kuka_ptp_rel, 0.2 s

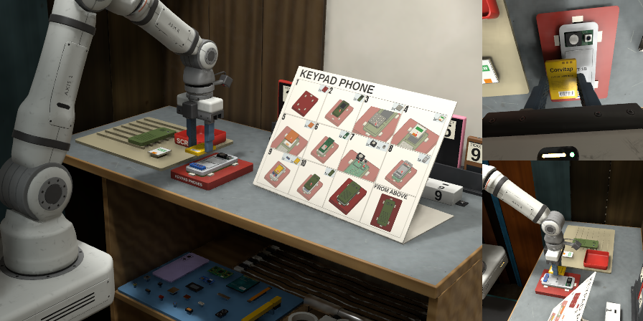R joints 0 17 109 0 54 0, 534 -1 74, 0 0 -100, 0 -100 0, 43. Torso joints 345. Camera -701 -1145 665, 72 59 -35, 64 -77 1

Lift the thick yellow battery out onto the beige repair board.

PTP_REL {A1 -4.89, A2 -0.44, A3 0.66, A4 0.01, A5 -0.21, A6 4.89}
GRIP(32.9)
